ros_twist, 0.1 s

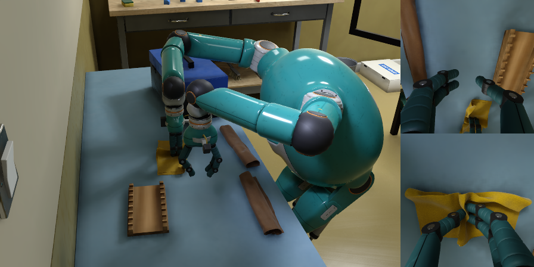R 479 4 19, 1 2 -100, 10 99 2, 0, tips 0 -11 146, 12 5 147, -12 5 147. L 449 261 115, 0 0 -100, 100 -3 0, 30, tips 0 24 145, 12 -23 147, -12 -23 147. Base. Camera 643 1180 788, -18 -84 -51, -98 21 0

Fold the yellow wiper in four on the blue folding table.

right_twist: {linear: {x: -0.001, y: 0.002, z: 0.014}, angular: {x: 0.00, y: 0.00, z: 0.00}}
right_gripper: {position: 0.000}
right_thumb: {thumb_x: 0.000, thumb_y: 0.000, thumb_z: 0.000}
right_index: {index_x: 0.000, index_y: 0.000, index_z: 0.000}
right_middle: {middle_x: 0.000, middle_y: 0.000, middle_z: 0.000}
left_twist: {linear: {x: 0.000, y: 0.000, z: 0.000}, angular: {x: 0.00, y: 0.00, z: 0.00}}
left_gripper: {position: 0.030}
left_thumb: {thumb_x: 0.000, thumb_y: 0.000, thumb_z: 0.000}
left_index: {index_x: 0.000, index_y: 0.000, index_z: 0.000}
left_middle: {middle_x: 0.000, middle_y: 0.000, middle_z: 0.000}
cmd_vel: {linear: {x: 0.000, y: 0.000}, angular: {z: 0.00}}
